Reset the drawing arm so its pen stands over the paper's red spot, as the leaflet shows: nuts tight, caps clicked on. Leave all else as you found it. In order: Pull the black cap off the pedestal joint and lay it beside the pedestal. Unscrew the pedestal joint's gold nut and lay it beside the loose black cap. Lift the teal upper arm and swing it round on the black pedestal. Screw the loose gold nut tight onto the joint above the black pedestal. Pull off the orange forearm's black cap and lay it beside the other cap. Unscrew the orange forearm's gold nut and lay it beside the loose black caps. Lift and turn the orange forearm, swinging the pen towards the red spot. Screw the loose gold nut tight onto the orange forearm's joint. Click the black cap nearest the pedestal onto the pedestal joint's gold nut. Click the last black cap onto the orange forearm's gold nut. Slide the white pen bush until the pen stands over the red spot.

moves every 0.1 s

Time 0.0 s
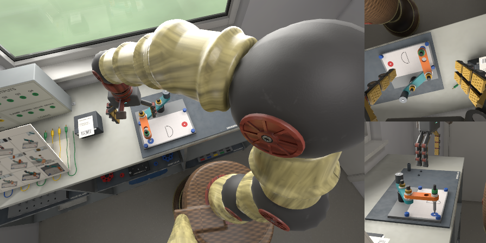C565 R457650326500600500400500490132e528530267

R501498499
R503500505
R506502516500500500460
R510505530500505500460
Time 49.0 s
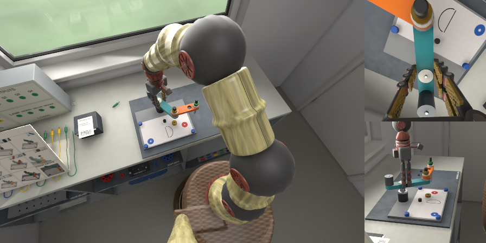C565 R475689369500600500435500424039e517550301

R502496501500481500500
R503496501500480500500
R503496502500480500500
R502495502501481500500
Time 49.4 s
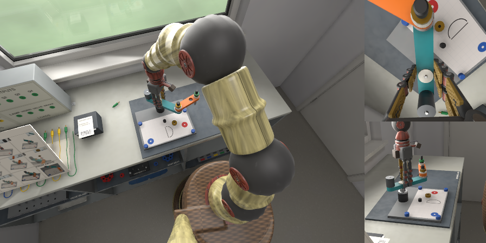C565 R476690370500600500459500409039e517550302

R502495501501482500500
R501496501501484500500
R502496501500488500500
R501496500500494501500
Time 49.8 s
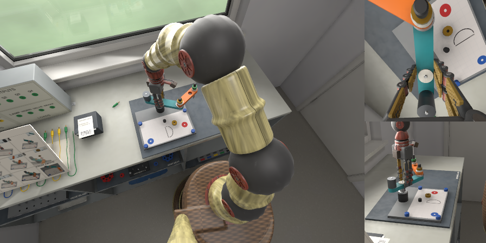C565 R476690371501600500478500402039e517551302

Re496497508
hold
hold
hold
R501498499500499500500
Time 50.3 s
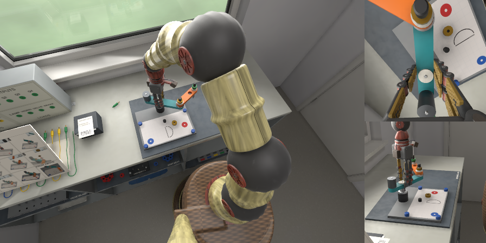C565 R476689371500600500479500402039e517550303

R501500499
R501501499500498501500
R500500499501498501500
R501498499501501500500
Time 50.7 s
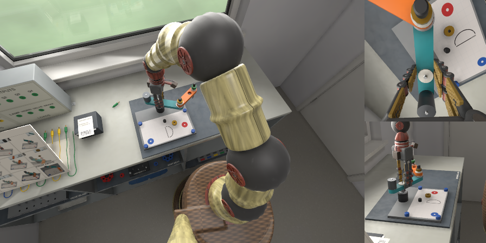C565 R476691371499600499481499402039e516550303

R501498498501504500500
Re496501507
R501498499500499500500
hold
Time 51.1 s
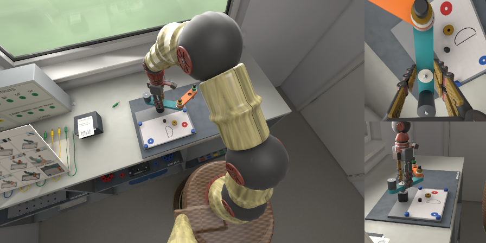C565 R476692371500600500479500402039e516550304

hold
hold
hold
R501500499
R501505499
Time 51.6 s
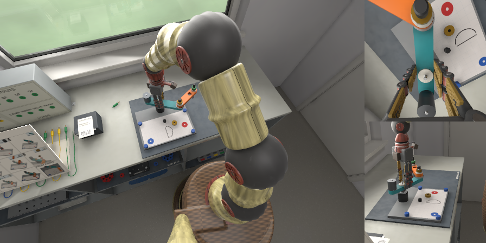C565 R476692371500600500480500402039e515551304

R501507499
R501505499
hold
hold
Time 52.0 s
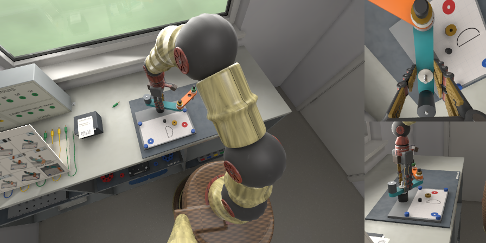C565 R476695371500600500480500402039e515552305

R501500499500500500514
R501500499500500500512
hold
hold
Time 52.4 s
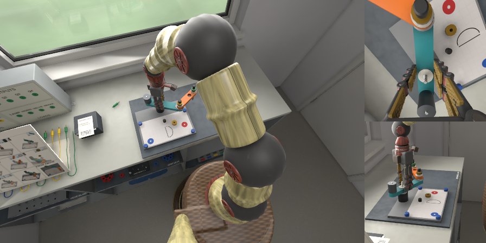C565 R475695371500600500480500402039e514552306

hold
hold
hold
R502489498
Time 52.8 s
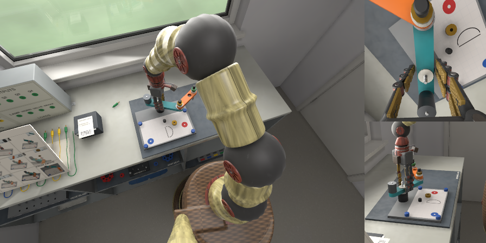C565 R476696371500600500480500402051e514552306

R502477499500499501492
R501467499500493501500
R502465498500486500500
R506472493500481499500
